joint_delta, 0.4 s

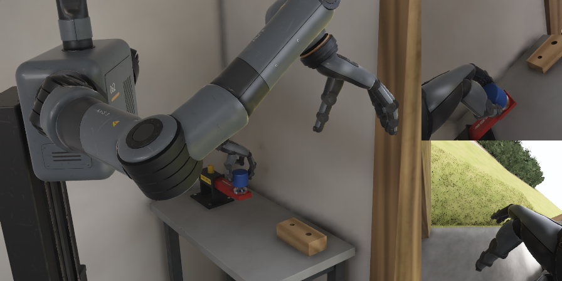R joints 63 63 -30 101 -117 92 -139, 582 -163 1413, 0 0 -100, 100 0 0, 96, tips 17 -13 122, 29 106 123, 6 107 125, -18 107 121. L joints -29 17 22 112 22 -54 6, 341 535 1017, 1 3 -100, -90 -43 -2, 45, tips 16 -13 124, 26 -75 125, 6 -76 125, -14 -43 56. Torso joints 927. Base. Camera 428 -1072 1713, -10 94 -33, 99 9 -7

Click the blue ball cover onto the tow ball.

R507492495493496502500500 L507499495473501515494486t505455485i498524494m500525491r500500500 T499 B500500500
